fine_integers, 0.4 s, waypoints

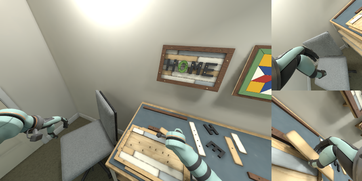R 454 -241 72, 16 -10 -98, 73 -66 19, 29, tips 12 15 105, 18 57 105, 3 57 105. L 411 369 206, 0 0 -100, -98 17 0, 42, tips 13 -12 105, 18 -67 105, 4 -67 105. Base. Head 0 27. Camera 135 1 621, 84 0 -54, 0 -100 0
45421,-24078,7169,27223,12070,1552,2940,1209,1517,10455,1760,5707,10537,289,5727,10513,41052,36863,20589,20200,-24059,-55,4200,1272,-1194,10451,1752,-6650,10486,358,-6657,10504,0,0,0,-15,4746

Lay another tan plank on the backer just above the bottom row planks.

46784,-10723,6902,25045,15243,1745,1481,1291,3000,10165,1799,4945,10336,319,5139,10322,41051,36877,20600,20192,-24053,-37,4215,1265,-1205,10452,1751,-6656,10483,361,-6641,10500,0,2,0,-5,4759
